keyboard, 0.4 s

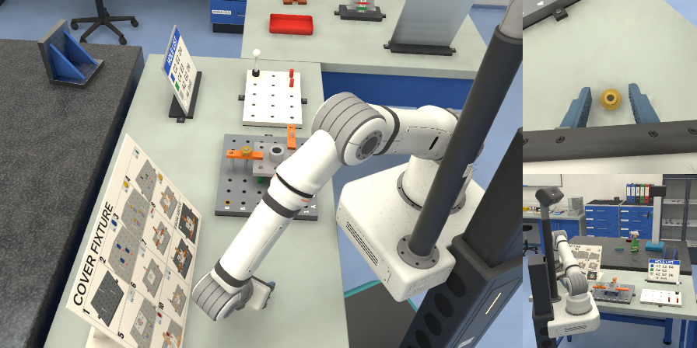R 36 936 615, 37 70 61, 86 0 -52, 47. Base. Camera 1816, 3 70 71, 100 -4 0

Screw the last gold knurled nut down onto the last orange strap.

> f11
